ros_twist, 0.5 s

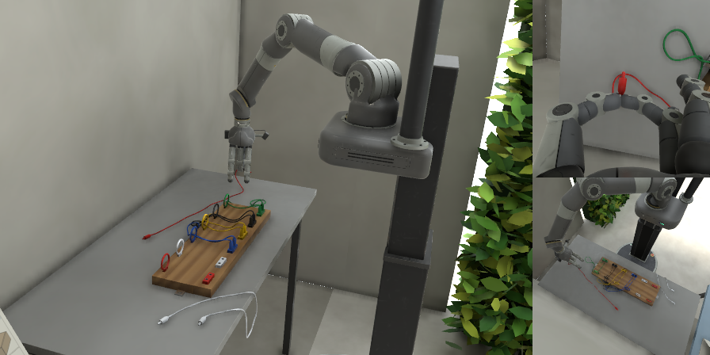R 564 -420 90, -2 -1 -100, -25 97 0, 0, tips 0 -11 159, 30 94 177, 0 7 161, -30 94 177. Base. Camera -93 1482 851, 26 -89 -37, -95 -30 6

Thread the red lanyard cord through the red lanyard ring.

twist: {linear: {x: 0.106, y: 0.232, z: 0.007}, angular: {x: -0.02, y: 0.10, z: -0.08}}
gripper: {position: 0.000}
thumb: {thumb_x: 0.000, thumb_y: 0.020, thumb_z: -0.018}
index: {index_x: 0.000, index_y: 0.000, index_z: 0.000}
middle: {middle_x: 0.000, middle_y: -0.026, middle_z: -0.033}
ring: {ring_x: 0.000, ring_y: 0.000, ring_z: 0.000}
cmd_vel: {linear: {x: 0.000, y: 0.000}, angular: {z: 0.000}}
